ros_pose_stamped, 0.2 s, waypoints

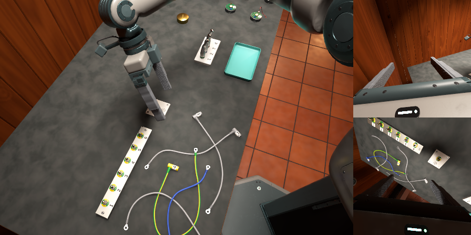R 352 -418 165, -25 40 -88, -32 -89 -31, 128. L 619 -16 327, 63 -76 -14, -77 -64 -1, 128. Camera 402 -55 723, -11 -47 -88, -97 24 0
right_pose: {position: {x: 0.3518, y: -0.4176, z: 0.1647}, orientation: {x: -0.960, y: 0.139, z: 0.157, w: 0.185}}
right_gripper: {position: 0.1280}
left_pose: {position: {x: 0.6191, y: -0.0162, z: 0.3273}, orientation: {x: 0.680, y: -0.326, z: 0.596, w: 0.276}}
left_gripper: {position: 0.1280}

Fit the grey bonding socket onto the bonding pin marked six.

right_pose: {position: {x: 0.3407, y: -0.4307, z: 0.1656}, orientation: {x: -0.967, y: 0.076, z: 0.169, w: 0.175}}
left_pose: {position: {x: 0.6192, y: -0.0162, z: 0.3271}, orientation: {x: 0.680, y: -0.326, z: 0.596, w: 0.276}}
